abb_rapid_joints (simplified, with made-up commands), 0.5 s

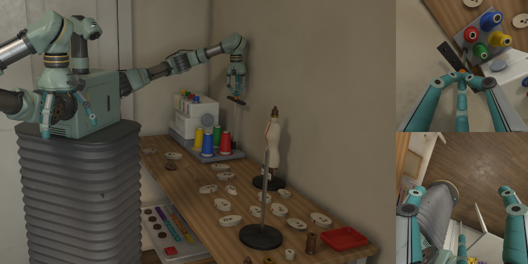R joints 170 74 -129 114 -126 160 -74, 280 -418 398, 0 0 -100, -71 -71 0, 142, tips 0 -82 147, 71 41 147, -71 41 147. L joints 118 70 -96 63 142 -141 85, 441 626 309, 5 3 -100, -77 -64 -6, 0, tips 0 8 147, 6 -2 147, -5 -2 146. Torso joints 308. Base. Camera 979 -1225 696, -35 89 -29, 93 37 3
T_ROB_R: MoveAbsJ [170.0,73.5,-129.0,114.2,-125.5,159.8,-73.6], v10, fine, tool0;
T_ROB_R: g_MoveTo 142.1;
T_ROB_R: Set_thumb [0.0,-81.9,146.7];
T_ROB_R: Set_index [70.7,40.8,146.7];
T_ROB_R: Set_middle [-70.7,40.8,146.7];
T_ROB_L: MoveAbsJ [118.1,70.4,-95.8,62.9,141.6,-140.5,85.5], v10, fine, tool0;
T_ROB_L: g_MoveTo 0.0;
T_ROB_L: Set_thumb [0.0,7.6,146.8];
T_ROB_L: Set_index [6.5,-2.2,146.6];
T_ROB_L: Set_middle [-4.7,-2.4,146.5];
Set_torso [307.7];
Set_base [0.0,0.0,0.0];

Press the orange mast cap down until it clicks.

T_ROB_R: MoveAbsJ [170.2,73.6,-129.0,114.3,-125.6,159.9,-73.6], v10, fine, tool0;
T_ROB_R: Set_thumb [0.0,-81.8,146.7];
T_ROB_R: Set_index [70.7,40.8,146.8];
T_ROB_R: Set_middle [-70.7,40.8,146.8];
T_ROB_L: MoveAbsJ [118.7,70.3,-96.1,62.5,142.1,-141.5,85.8], v10, fine, tool0;
T_ROB_L: g_MoveTo 13.0;
T_ROB_L: Set_thumb [0.0,-9.4,137.3];
T_ROB_L: Set_index [-14.3,8.5,131.9];
T_ROB_L: Set_middle [16.3,9.7,131.3];
Set_base [-0.1,-0.2,0.0];
